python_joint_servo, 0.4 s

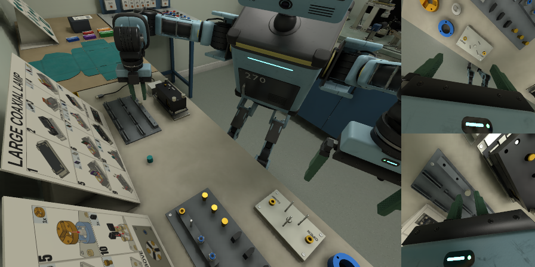R joints 135 67 -93 106 -83 96 0, 486 -376 915, 0 -1 -100, -63 77 0, 27. L joints 145 32 -94 64 103 -106 32, 617 273 1049, 0 0 -100, 0 -100 0, 110. Torso joints 323. Base. Camera 912 133 1349, -63 -34 -70, -52 85 6
right.servo_j([2.348, 1.167, -1.627, 1.856, -1.457, 1.684, 0.007])
right.gripper.move(0.027)
left.servo_j([2.532, 0.566, -1.639, 1.109, 1.802, -1.845, 0.565])
left.gripper.move(0.110)
torso.move(0.323)
base.move(0.000, 0.000, 0.000)

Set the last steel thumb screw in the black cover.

right.servo_j([2.310, 1.180, -1.636, 1.872, -1.489, 1.639, 0.007])
left.servo_j([2.531, 0.565, -1.639, 1.109, 1.802, -1.845, 0.565])
